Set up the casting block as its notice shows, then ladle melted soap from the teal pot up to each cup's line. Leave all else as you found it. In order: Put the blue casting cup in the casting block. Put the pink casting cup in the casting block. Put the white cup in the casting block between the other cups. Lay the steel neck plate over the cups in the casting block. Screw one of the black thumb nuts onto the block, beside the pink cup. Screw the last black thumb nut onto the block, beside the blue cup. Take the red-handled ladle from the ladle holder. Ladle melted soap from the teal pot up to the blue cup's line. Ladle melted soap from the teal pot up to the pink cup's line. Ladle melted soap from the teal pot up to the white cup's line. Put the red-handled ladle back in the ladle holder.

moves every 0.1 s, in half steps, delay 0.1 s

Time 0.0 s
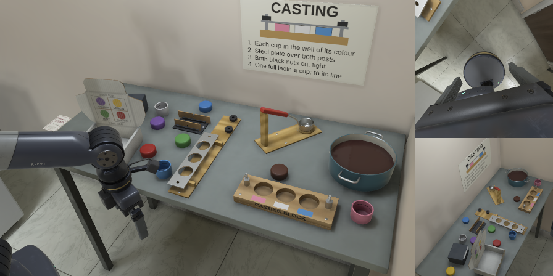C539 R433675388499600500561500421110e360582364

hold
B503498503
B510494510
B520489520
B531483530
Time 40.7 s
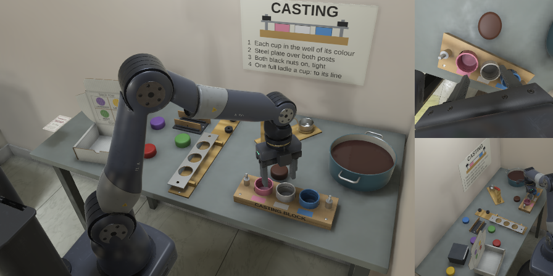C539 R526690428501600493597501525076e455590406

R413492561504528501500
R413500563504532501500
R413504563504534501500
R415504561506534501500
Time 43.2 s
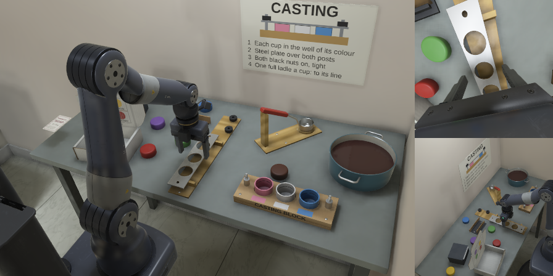C539 R467699471500600500590500457082e433586416

R500516500
R500510500
hold
hold
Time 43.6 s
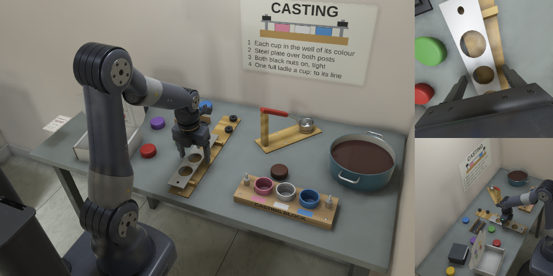C539 R467704471500600500590500457082e434587418

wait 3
R500498498
hold
R500500498
hold
R500500498
R500500498500500500460
R500498498500500500460
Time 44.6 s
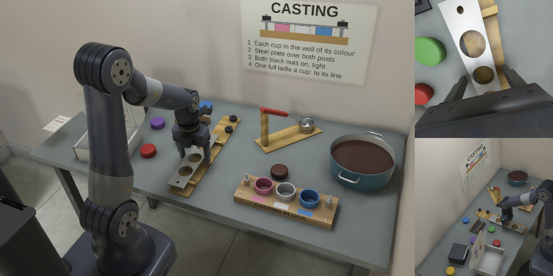C539 R467704471500600500590500457082e434587418

R500498498500500500464
hold
R500500500
hold
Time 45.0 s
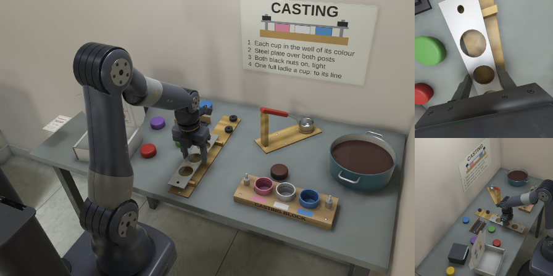C539 R467704471500600500590500457057e434586418

hold
hold
R503480496500496500500
R510458492500492500500
R531442477500482500500
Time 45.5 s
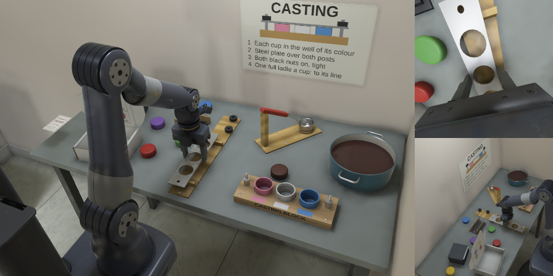C539 R467701470500600500591500459057e434586417

R554436462500472500500
R571446447500460500500
R578462442500450498500
R578476442500444498500
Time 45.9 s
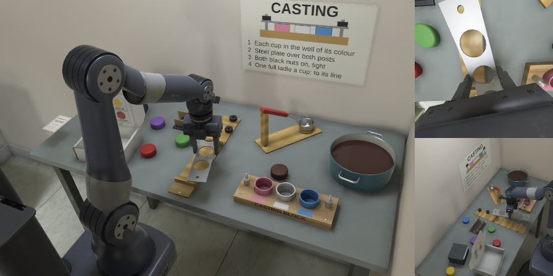C539 R482689460499600501599501488057e433584408

R576484445498444498500
R571490447498444500500
R571490449498444500500
R571490449500444498500
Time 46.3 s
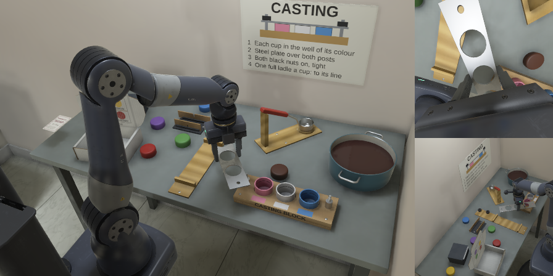C539 R495687450499600501597501526057e436584406

R571492449500444498500
R571492447498444500500
R576492445498442500500
R580492442498444498500
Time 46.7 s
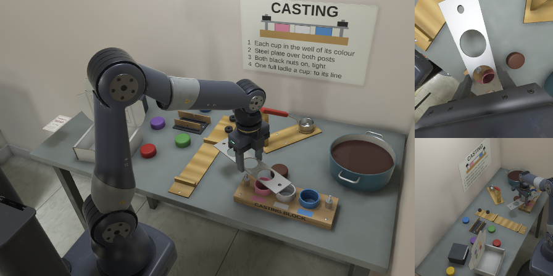C539 R511685439498600500577501564057e443586406

R583494439498448498500
R576504443500460500500
R562512453500474500500
R540518471498484498500
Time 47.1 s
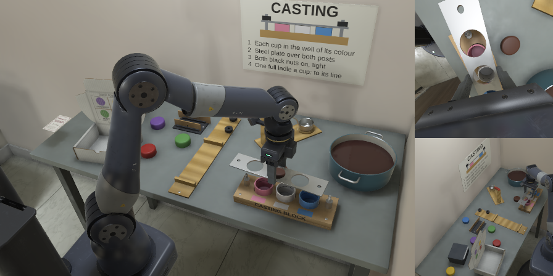C539 R528686426498600500551501586057e454589404

R519518487498492498500
R507512497
R502506498
hold
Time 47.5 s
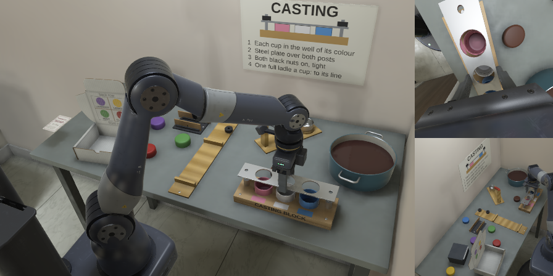C539 R533689423499600499546501589057e460592404

R498498500
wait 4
R498498502
hold
R498496500500498500500
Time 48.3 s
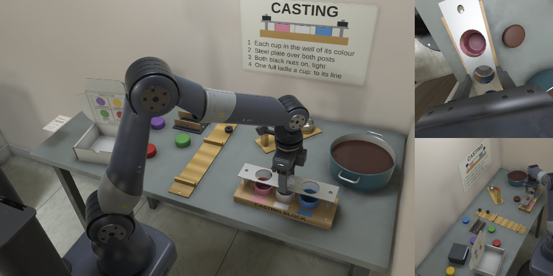C539 R532690424499600499546501589057e460592404

hold
hold
R498498500
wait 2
R500504500504500501500
R500510500504498503500
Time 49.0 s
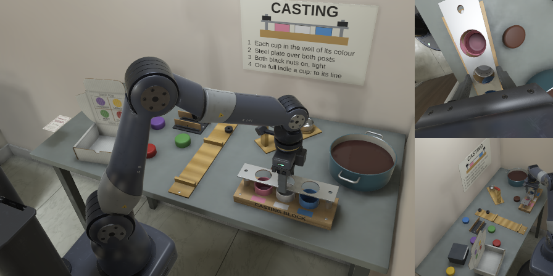C539 R532690424499600500545501589057e460592404

R500514500502498502500
R500514500
R498516500
R498516500
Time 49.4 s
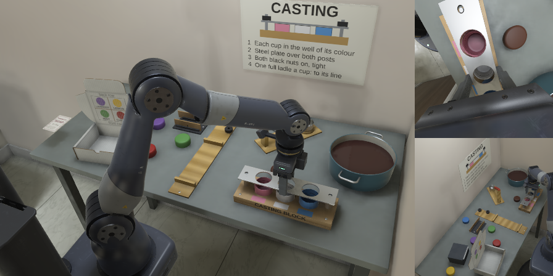C539 R532693424498600501545500589057e462593404

R498514500
R498512500
R500508500
hold
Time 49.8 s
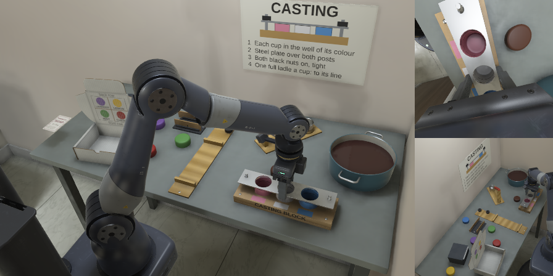C539 R532697424498600501545500589057e463594405

R498500500
hold
hold
R498502500502500500515
hold
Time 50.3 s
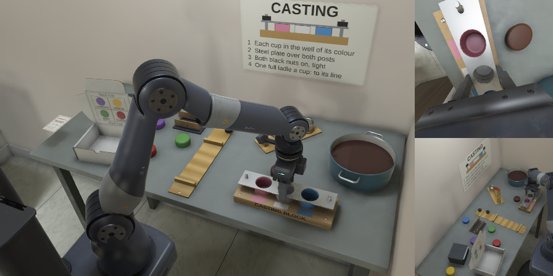C539 R532697424498600501545500589058e463594405

hold
hold
hold
hold
R496480501
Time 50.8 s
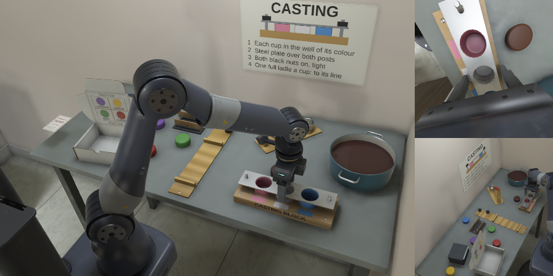C539 R532698424498600502545499589072e463594405

R489460506500500500480
R468452526500498500500
R448456549500494500500
R434472569500490500500
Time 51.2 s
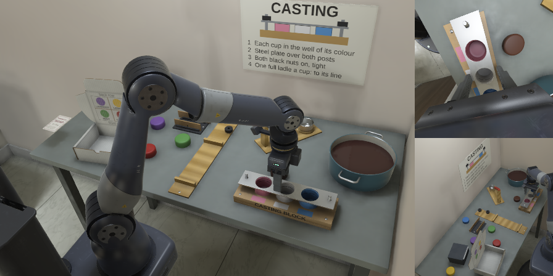C539 R528690428498600502544499590054e458591405

R428488578500490500500
R428498586500488500500
R436504589500486500500
R441508595500484500500
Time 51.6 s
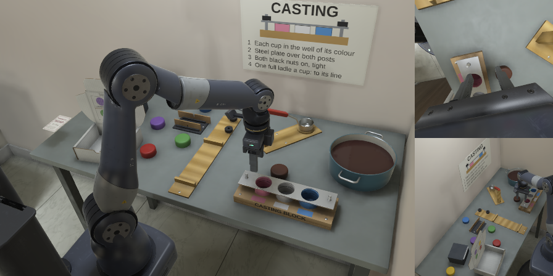C539 R511687448499600501534500594052e448588410

R447510598500484500500
R454510599500484500500
R460510604502484500500
R467510608502484498500
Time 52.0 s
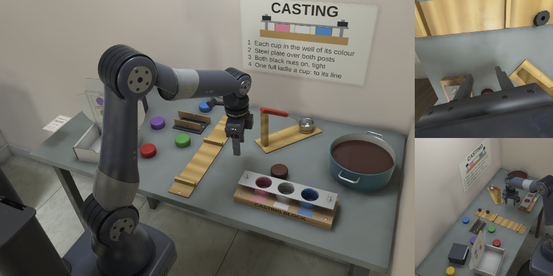C539 R501690470499600500523500597052e447590419

R473508609502484498500
R481508610500486500500
R487508608500488500500
R493512600502492500500
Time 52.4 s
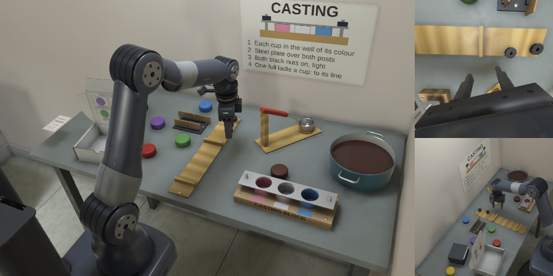C539 R497692491500600500513501599052e449594429

R498512583502494500500
R499514557
R500514531
R502510513
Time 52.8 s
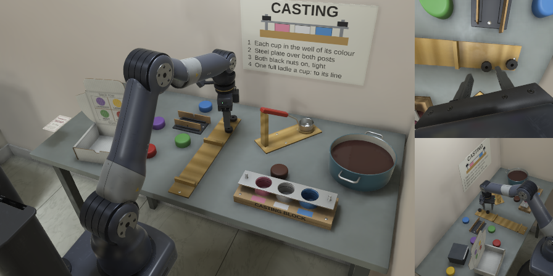C539 R496695507500600500509500600052e452603441

R502504502
R500502500
hold
hold
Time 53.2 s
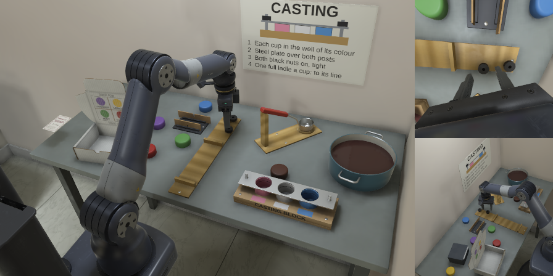C539 R496696508500600500509500600052e453604443

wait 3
R501498496
hold
R501498496
hold
hold
R500512498
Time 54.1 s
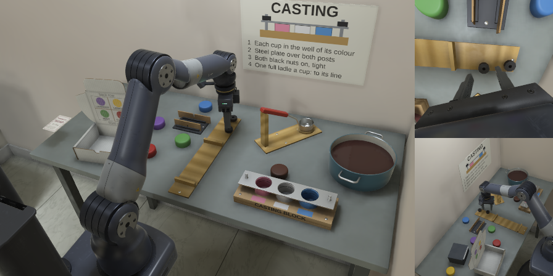C539 R496696508500600500509500600052e453604443

R501526496
R501534496
R500534498
R500526500
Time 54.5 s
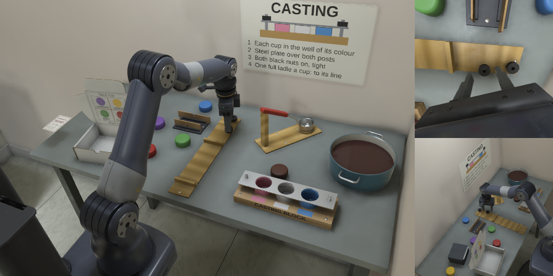C539 R497701508500600500509500600052e454605444

R500516500
R498508498
R498504498
hold
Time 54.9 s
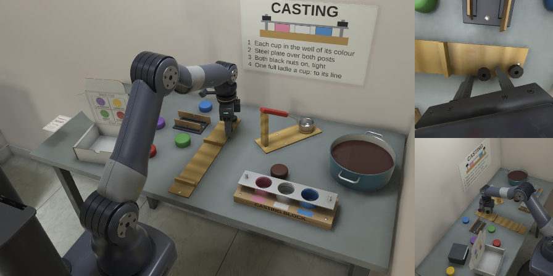C539 R497706508500600500509500600052e454607445

hold
R500498498
hold
R500498498500500500466
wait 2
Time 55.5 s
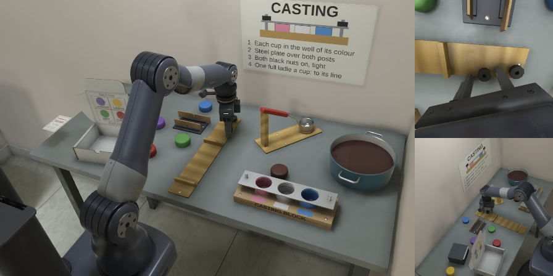C539 R497706508500600500509500600048e455607445

hold
hold
hold
hold
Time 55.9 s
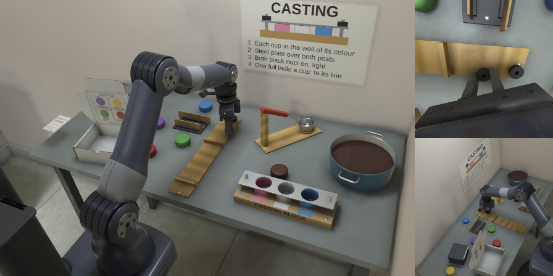C539 R497706508500600500509500600028e455607445

hold
R499482496
R500462488500498500500
R505446464500496500500
R507446440500494500500
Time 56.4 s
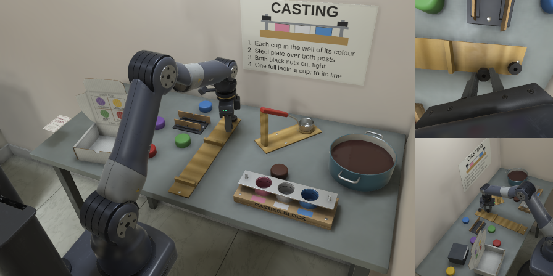C539 R497701506500600500508500600028e454605444

R509452420500490500500
R512464409500490500500
R513474401500488500500
R513482401498486500500
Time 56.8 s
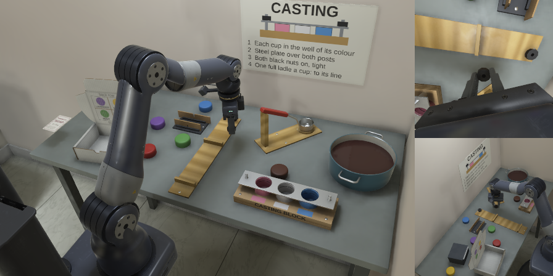C539 R499691488500600501502499600028e450596431

R513486399498486500500
R512488396498486502500
R513490399500486502500
R513490401500486500500
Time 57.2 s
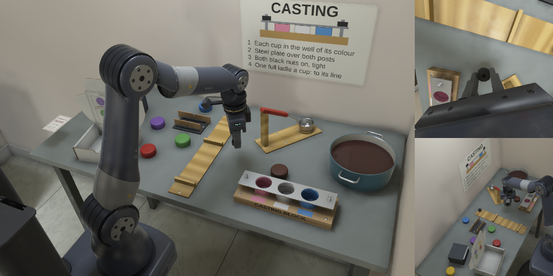C539 R502688466499600500491500600028e447590418

R513490401498488500500
R513490401498490500500
R510496414498492500500
R507500430
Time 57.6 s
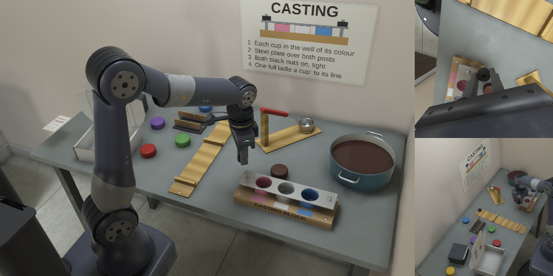C539 R505686445499600501482499598028e443586408

R506506456498498500500
R505508476
R502508490
R501506496
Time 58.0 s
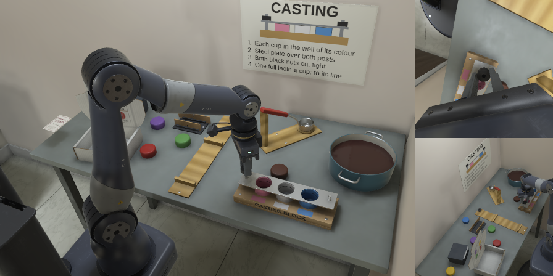C539 R506688437499600500480500598028e441585404

hold
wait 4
R500500502
hold
hold
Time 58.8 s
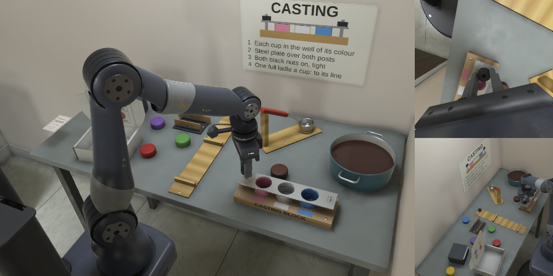C539 R506689437499600500480500598028e442585405

R498500500
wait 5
R502502500500498500500
R504506501
R504510501
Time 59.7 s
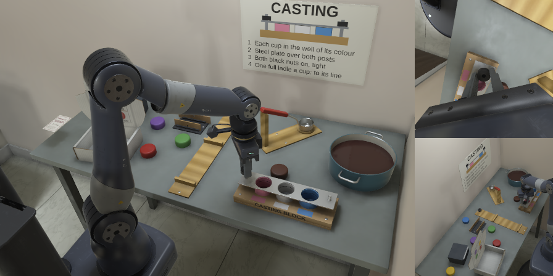C539 R506689437499600500480500598028e442585405

R502510500
R500508500
hold
R500502500
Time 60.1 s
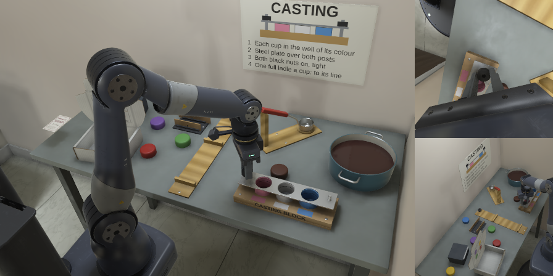C539 R506691437499600500480500598028e443586405

hold
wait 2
R500504500
R500508500
R500510500
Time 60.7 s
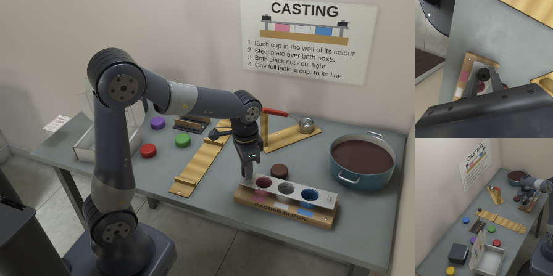C539 R506692437499600500480500598028e444586405

R500508500500504500500
R500504500500522500500
R500504500500546500500
R500504500500576500500
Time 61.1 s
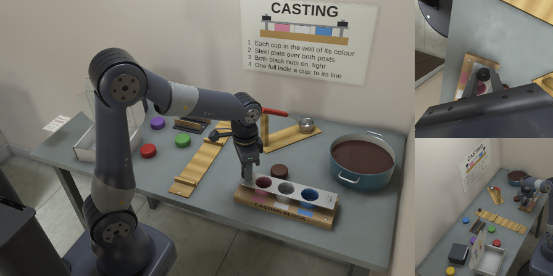C539 R506693437499600500486500599028e444586406

R500504500500600500500
R500504500500610500500
R500504500500610500500
R502504500500612500500
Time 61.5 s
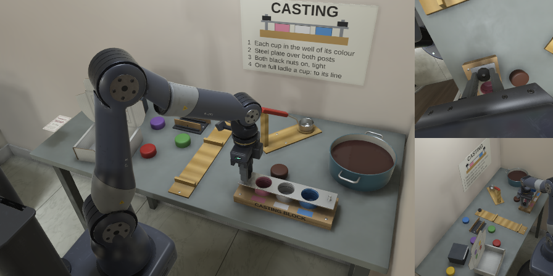C539 R506693437499600500551501586028e444586406

R502504502500612500500
R502504502500612500500
R502504502500612500500
R502504502500612500500
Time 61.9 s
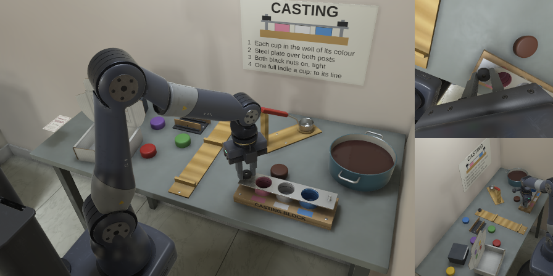C539 R506693437499600500598501521028e444586405

R502504502500610502500
R502504502500612502500
R504504503500612502500
R504504503500612502500
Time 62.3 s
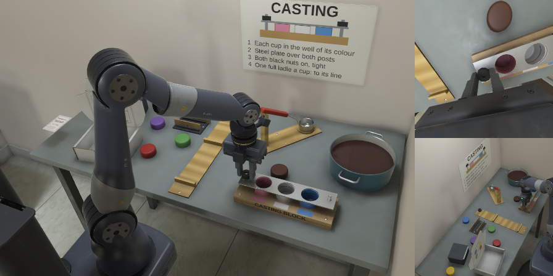C539 R506693437500600500581500442028e444586406

R504504501502610500500
R504504501502610500500
R504504501502612500500
R504504501502612500500
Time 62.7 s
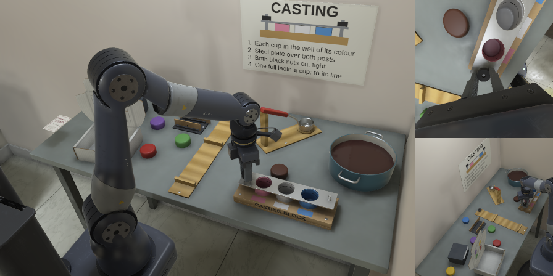C539 R506693437499600499512499401028e444586406

R504504501502612500500
R504504501500610500500
R504504501500612500500
R504504499500612498500
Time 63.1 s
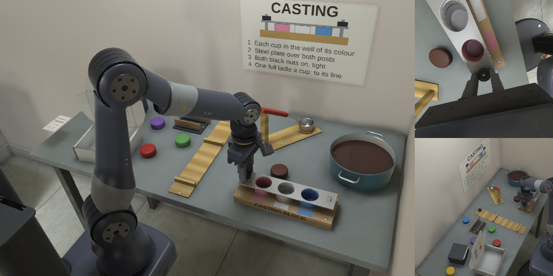C539 R506693437499600499435498424028e444586406

R504504499500612498500
R502504498500612500500
R502504498500612500500
R502504498500612500500
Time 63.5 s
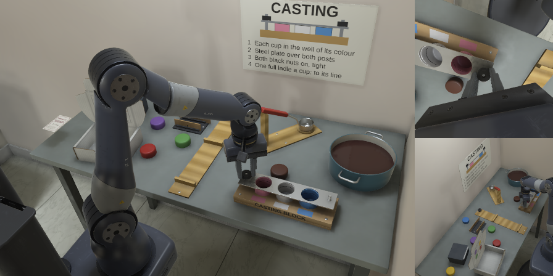C539 R506693437499600500400499497028e444586406

R502504498500608500500
R502504498500588500500
R502504498500564500500
R502504498500536500500
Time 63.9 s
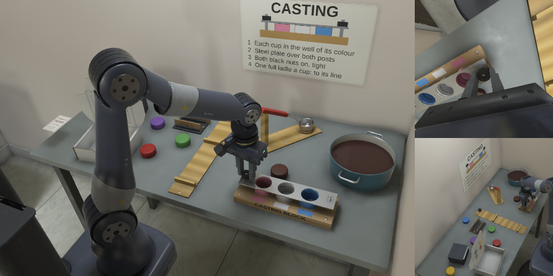C539 R506693437499600500425499566028e444586406

hold
hold
R500504498500502500510
R500504498500502500509
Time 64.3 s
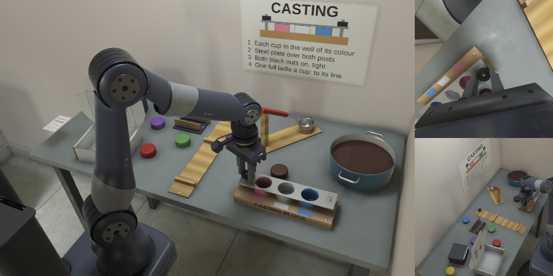C539 R506693437499600500436499577028e444586406

hold
hold
R500498500500496500500
R500498500500476500500
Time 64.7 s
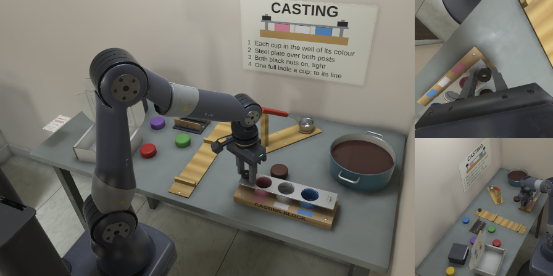C539 R506694437499600500437499577037e444586406

R500500500500454500500
R500500500500426500500
R500500500500404500500
R500500500500394498500
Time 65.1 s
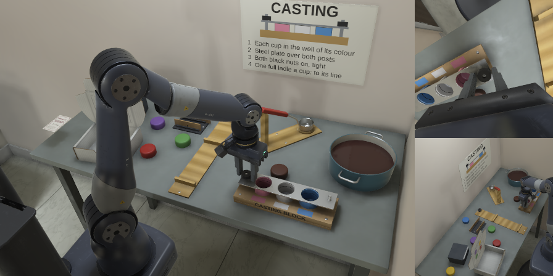C539 R506694437499600500415499552037e445586406

R498500500500392498500
R498498500500392500500
R500498500500394500500
R500500498500392500500
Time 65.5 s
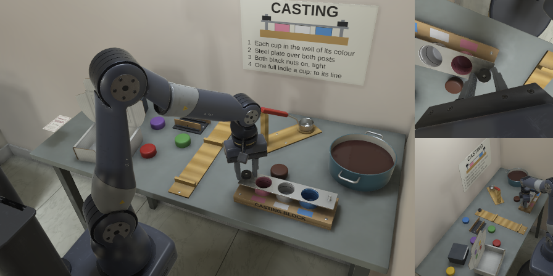C539 R506693437499600500406499465037e444586406

R500500498500392500500
R500500500500390500500
R498500500500392500500
R498500500500394500500
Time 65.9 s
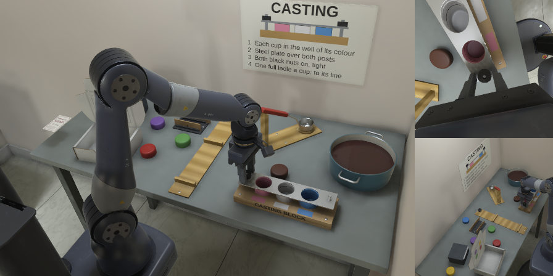C539 R506694437499600500452499412037e444586406

R500498500500394500500
R500498500500394500500
R500500500500392500500
R500500498500392500500
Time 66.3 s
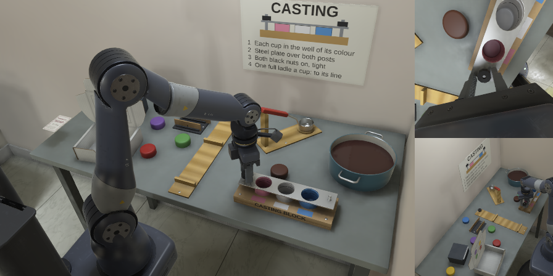C539 R506693437499600500530500405037e444586406

R500500498500390500500
R498500500500392500500
R498500500500392500500
R500498500500394500500
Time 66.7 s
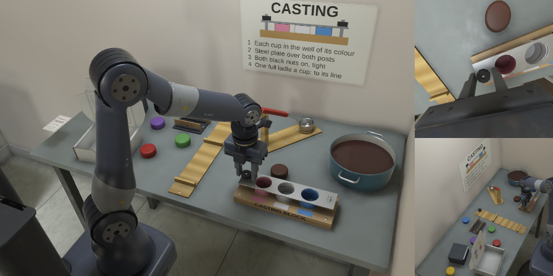C539 R506694437499600500590501457037e444586406

R500498500500392500500
R500500500500394500500
R498500500500392500500
R498500498500392500500
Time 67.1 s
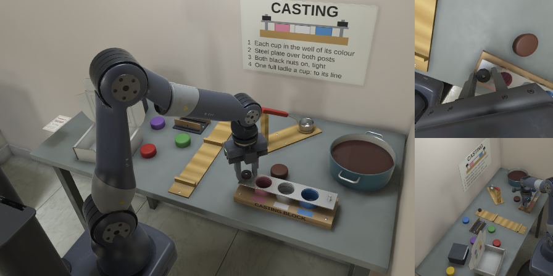C539 R506694437499600500594501535037e444586406

R500500498500392500500
R500500500502394498500
R500498500502396498500
R498498500500414500500
